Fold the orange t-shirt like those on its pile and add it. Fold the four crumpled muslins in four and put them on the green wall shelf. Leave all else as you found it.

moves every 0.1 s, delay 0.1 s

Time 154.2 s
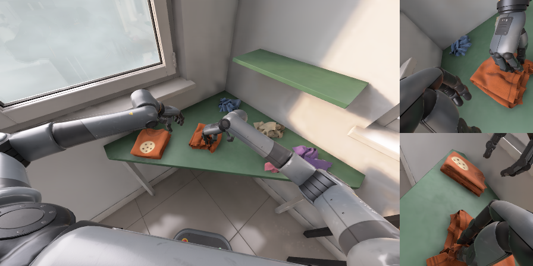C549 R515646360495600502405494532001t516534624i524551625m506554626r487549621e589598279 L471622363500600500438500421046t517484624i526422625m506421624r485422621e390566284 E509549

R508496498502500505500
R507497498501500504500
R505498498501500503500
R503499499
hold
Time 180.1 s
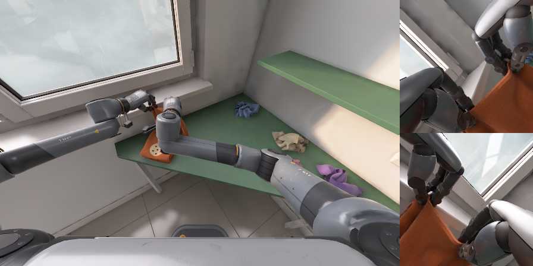C551 R471607365504583556486445583000t516539624i524553625m506555626r487547621e559599294 L445607372523583551448554434000t515464624i524447626m506447626r487452621e379567256 E500550

R492513486504499499500 L492514485504499499500
R493514486504499499500 L493516486504499499500t505472488i498519492m500510495r500504498
R495513486504500499500 L495514487504500498500t505471487i498520491r500504498
R496513486504500499500 L495514486504500499500t505470487i498521491
R495514486503500499500 L495513486504500499500t505469486m500511494
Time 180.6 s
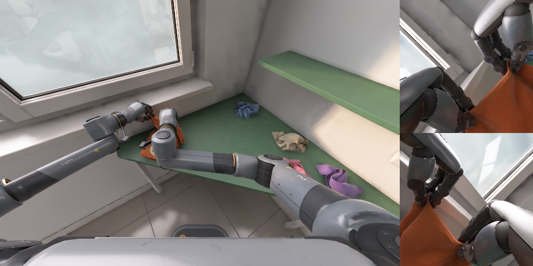C551 R467614357505578562484439578000t516539624i524553625m506555626r487547621e558603291 L441614364524578557449560438000t515463624i524447626m506447626r488455619e380580243 E500550

R494513486503500499500 L495514486504501499500
R494513485504500499500 L494514486504501499500
R495514485504501499500 L494514486503500499500
R496514486504501499500e497503496 L496514486503500499500
R496513485504500499500 L497514486504500499500
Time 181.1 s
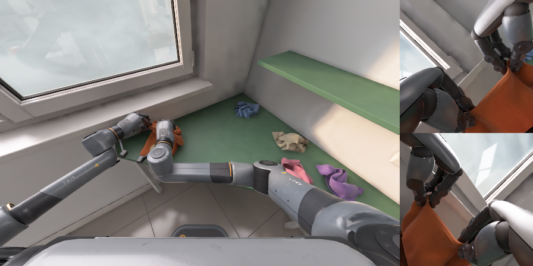C551 R464622350507574567483434574000t516539624i524553625m506555626r487547621e556606288 L438622357526574562450565443000t515464624i524448625m506447626r488456619e384590232 E500550

R496513485503500499500 L496514486504500499500
R496514485503500499500 L496514486503500499500
R496513486503500499500 L496514486503500499500
R496514486503500499500 L496514486503500499500
R496514486503500499500 L496514486504500499500
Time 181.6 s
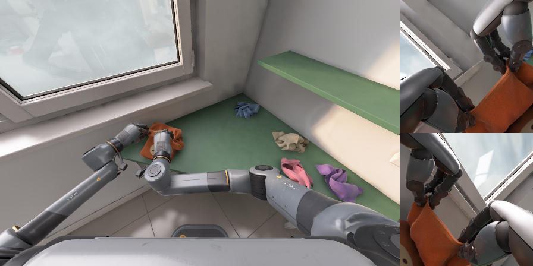C551 R462629342508569572482430569000t516539624i524553625m506555626r487547621e553608284 L436629349527569567452570447000t515463624i524448625m506447626r488456619e389597222 E500550

R496514486503500499500 L496514486504500499500
R496514485503500499500 L496514486503500499500
R496513486503500500500 L496513486503501499500
R497513486503500500500 L496514486503500499500
R497513486503500499500 L497514486503500499500
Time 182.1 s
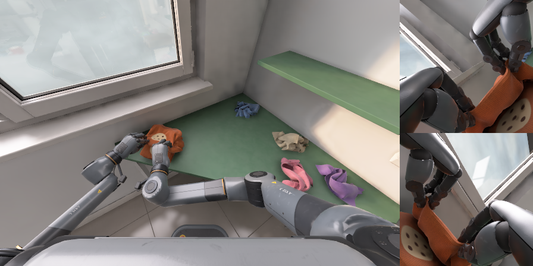C551 R460636335508565576481426565000t516539624i524553625m506555626r487547621e550611280 L434636342528564571453574452000t515463624i524448625m506447626r488456619e395601214 E500550

R496512487503500499500 L497513487
R497511489502500499500 L497511489502500500500
R498508491 L498508492502500500500
R499506494501500500500 L499505495
L499503497
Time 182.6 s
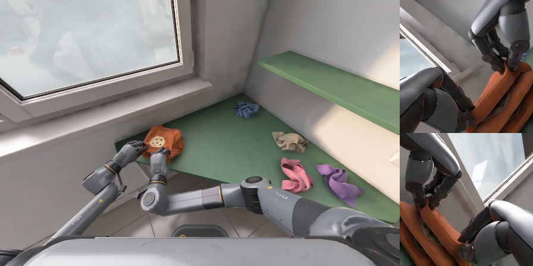C551 R459642329509562578480424562000t516539624i524553625m506555626r487547621e548613277 L433642336528561574453576455000t515463624i524448625m506447626r488456619e398602210 E500550

R500501499
hold
hold
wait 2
R501496502499500500500 L501496502
R501492505 L501492505499500500500
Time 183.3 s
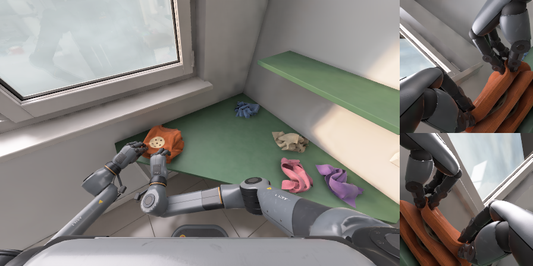C551 R459641329509562578481424562000t516539624i524553625m506555626r487547621e548613277 L433641336528562574453576455000t515463624i524448625m506447626r488456619e398602210 E500550

R502488509497499500500 L502488508497500500500
R504485512496499500500 L503484511496500501500
R505481514496500501500 L504481513495500502500
R505478515495500502500 L504478515495500501500
R505477516495500501500 L504477516495500501500
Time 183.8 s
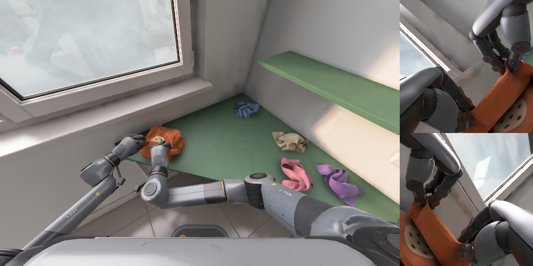C551 R460633336508568573481429568000t516539624i524553625m506555626r487547621e551611281 L434633342528567568452572449000t515463624i524448625m506447626r488456619e391597216 E500550

R505478517495500501500 L505477516495499502500
R505479517495500501500 L505478516495500502500
R505478516495501501500 L505479516495500501500
R506478517495501501500 L506479517495500501500
R507479519496500501500e504492510 L506478519495501501500
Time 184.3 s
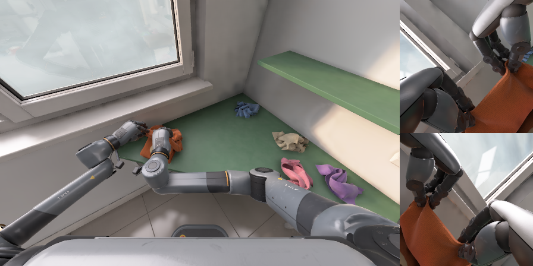C551 R463621345507575566483436575000t516539624i524553625m506555626r487547621e554609285 L437621351526574562450565442000t515463624i524448625m506447626r488456619e383588227 E500550

R508479520496500501500e504491511 L507478520495501501500
R508478520495501501500e502492509 L508479521496501501500
R508478519495501501500e502492508 L508478520496501501500
R508479517495500501500 L507478518495500501500
R508480515496500501500 L507478515495500502500
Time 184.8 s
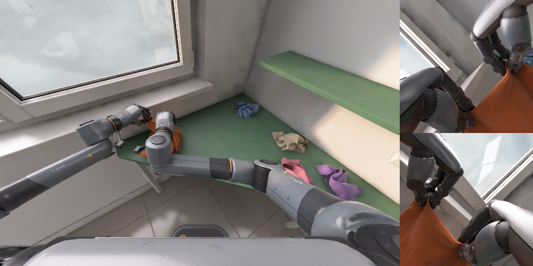C551 R467610355506581559485443580000t516539624i524553625m506555626r487547621e555604289 L441610362526580554449559437000t515464624i524448625m506447626r488456619e378573243 E500550

R509480512496501502500 L508479512496500502500
R510480508496501503500 L509479509496500503500
R511480506496500503500 L510478505496500504500
R514480503496500504500e511493507 L514476503496500505500
R519480501496500504500e515493506 L518477501496500505500
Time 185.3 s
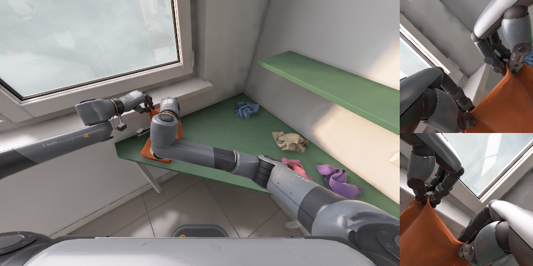C551 R472599359502585552488449585000t516539624i524553625m506555626r487547621e558601292 L447599366521586547445550433000t515464624i524448625m506447626r488456619e377555254 E500550

R523482499496500505500e517499501 L522478499496500506500
R524485498495500506500 L524480497496500506500
R524490496496500507500 L524482495496499507500
R523494495496500507500 L523485495496499507500
R522498495497499507500 L523488494496499507500e507493517
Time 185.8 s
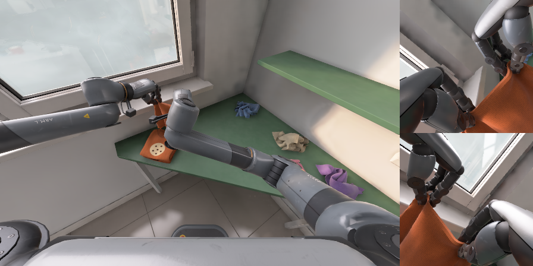C551 R484592358491589545494454589000t515539624i524553625m506555626r487547621e567603290 L459589364511591541441539429000t515464624i524448625m506447625r488456619e380545262 E500550

R522499495497499507500 L524489494496499507500e507495518
R523500494497500507500 L524489494497499508500e509497520
R524500494497499508500 L525490494497499509500e511498523
R525500494497499509500 L527490493497499509500
R525501493497499509500 L527491492498498510500
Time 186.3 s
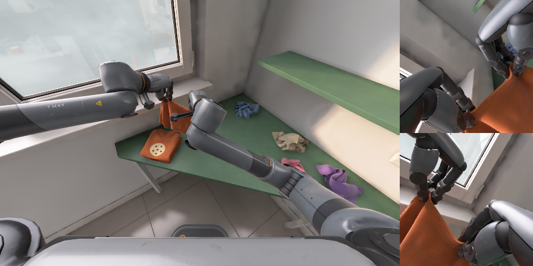C551 R496592355477589540498459591000t515539624i524553625m506555626r487547621e579608281 L472584361496594534438525426000t515464624i524448625m506447625r488456619e385544273 E500550

R525501493497499510500 L528492492498498511500
R525501493498499510500 L528494492498499511500
R524501493499499509500e522505475 L526496493499499510500
R521501494499499508500 L523497493499499509500
R516501495499499507500 L517498494500500507500
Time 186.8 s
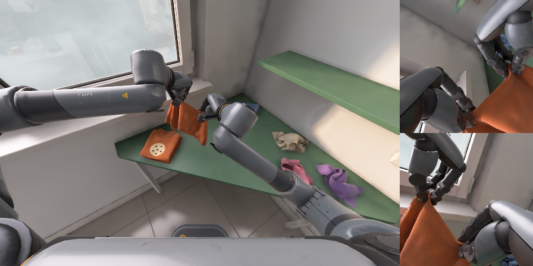C551 R508593351461585536503462593000t515539624i524553625m506555626r487547621e589612268 L485582357478592531437510423000t515464624i524449625m506447625r488456619e396544289 E500550

R511501497499499505500 L512499496500500505500
hold
R500500499
L499500500
hold
